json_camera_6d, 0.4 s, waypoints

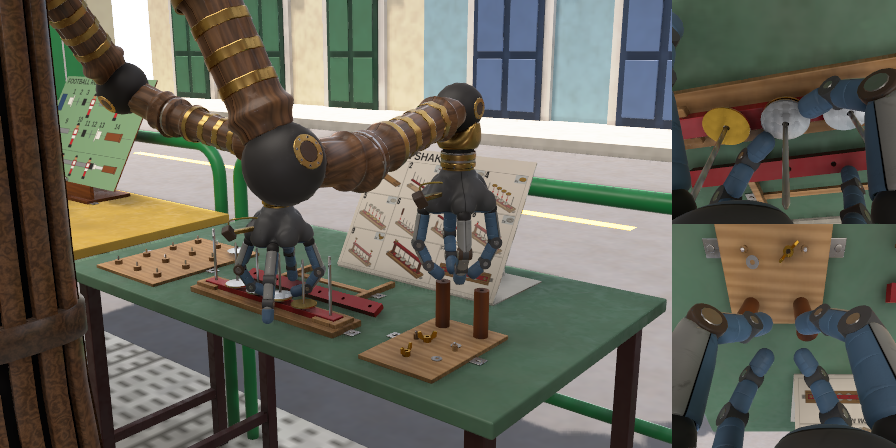R 211 79 1349, 2 97 24, -4 -24 97, 39, tips 0 -30 179, 29 0 179, 0 29 179, -29 0 179. L -107 138 1498, 2 97 24, -99 -1 13, 40, tips 0 32 163, 121 0 174, 0 -28 163, -121 0 174. Base. Camera 520, -2 -97 -24
{"right": {"position": [0.211, 0.079, 1.349], "rotation": [-0.999, 0.029, -0.037, -0.043, -0.241, 0.970], "gripper": 0.039, "thumb": [0.000, -0.030, 0.179], "index": [0.029, 0.000, 0.179], "middle": [0.000, 0.029, 0.179], "ring": [-0.029, 0.000, 0.179]}, "left": {"position": [-0.107, 0.138, 1.498], "rotation": [-0.128, 0.241, -0.962, -0.992, -0.011, 0.129], "gripper": 0.040, "thumb": [0.000, 0.032, 0.163], "index": [0.121, 0.000, 0.174], "middle": [0.000, -0.028, 0.163], "ring": [-0.121, 0.000, 0.174]}, "base": [0.000, 0.000, 0.000]}

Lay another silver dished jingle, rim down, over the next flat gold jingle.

{"right": {"position": [0.211, 0.080, 1.349], "rotation": [-0.999, 0.030, -0.037, -0.043, -0.240, 0.970], "gripper": 0.040, "thumb": [0.000, -0.030, 0.179], "index": [0.030, 0.000, 0.179], "middle": [0.000, 0.030, 0.179], "ring": [-0.030, 0.000, 0.179]}, "left": {"position": [-0.107, 0.138, 1.498], "rotation": [-0.128, 0.241, -0.962, -0.992, -0.011, 0.129], "gripper": 0.043, "thumb": [0.000, 0.034, 0.163], "index": [0.121, 0.000, 0.175], "middle": [0.000, -0.030, 0.163], "ring": [-0.121, 0.000, 0.174]}, "base": [0.000, 0.000, 0.000]}
